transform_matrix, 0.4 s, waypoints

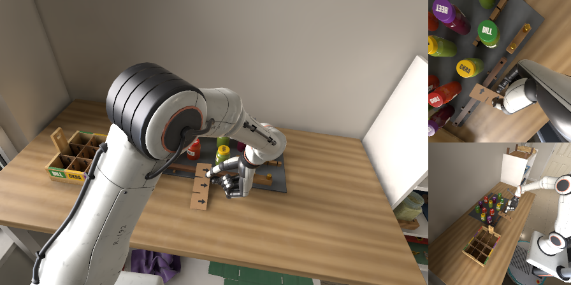R 531 -206 54, 12 81 -57, 8 -58 -81, 7, tips 21 46 177, 22 87 179, 9 62 105, -15 57 94, -30 56 85. Base. Camera -43 -206 743, 74 2 -67, 9 -99 7
matrix: 0.990 0.085 0.117 0.531 -0.046 -0.582 0.812 -0.206 0.137 -0.809 -0.572 0.054; gripper: 0.007; thumb: 0.021 0.046 0.177; index: 0.022 0.087 0.179; middle: 0.009 0.062 0.105; ring: -0.015 0.057 0.094; little: -0.030 0.056 0.085
base: 0.000 0.000 0.000

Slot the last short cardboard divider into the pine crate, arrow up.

matrix: 0.990 0.084 0.117 0.530 -0.046 -0.584 0.810 -0.204 0.136 -0.807 -0.575 0.035; gripper: 0.008; index: 0.023 0.088 0.178; middle: 0.008 0.062 0.105; little: -0.030 0.055 0.085
